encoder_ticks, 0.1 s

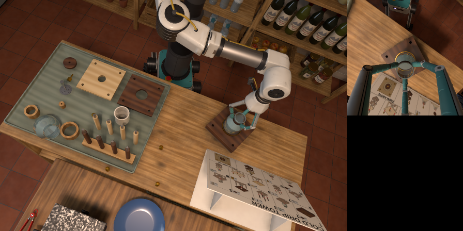R joints 73 -4 -88 72 73 -88 3, 569 173 132, -1 0 -100, 29 96 -1, 42, tips 0 -28 200, 24 13 200, -24 14 199. Torso joints 451. Base. Camera 952 -238 1037, -39 14 -91, 1 99 15
2880,2006,1047,2869,2879,1046,2080,42,0,-28,200,24,13,200,-24,14,199,451,0,0,2048

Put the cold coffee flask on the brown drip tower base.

2875,2004,1043,2862,2875,1052,2077,28,0,-21,199,10,6,196,-12,9,196,451,0,0,2048
